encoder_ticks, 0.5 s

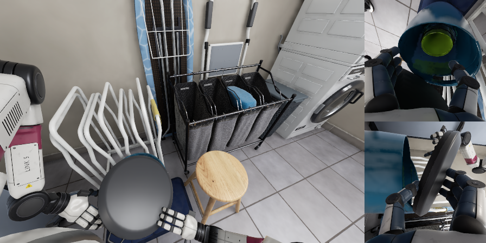R joints 81 2 44 54 -130 65 -6, 410 158 469, -13 98 14, -14 -16 98, 44, tips 0 -18 145, 23 50 146, 0 44 146, -23 37 145. L joints 142 50 -32 130 112 -52 65, 323 397 526, 32 -29 -90, 43 89 -14, 104, tips 0 62 145, 23 -60 147, 0 -60 147, -23 -61 147. Torso joints 8. Camera 342 35 1129, 67 32 -67, 43 -90 0
2969,2066,2547,2662,573,2788,1979,44,0,-18,145,23,50,146,0,44,146,-23,37,145,3664,2620,1680,3528,3328,1453,2785,104,0,62,145,23,-60,147,0,-60,147,-23,-61,147,8

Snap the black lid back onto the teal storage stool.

3000,2097,2550,2746,589,2729,1928,28,0,12,127,23,16,142,0,15,142,-23,16,142,3609,2659,1729,3471,3324,1473,2788,104,0,62,145,23,-60,147,0,-61,147,-23,-60,148,8
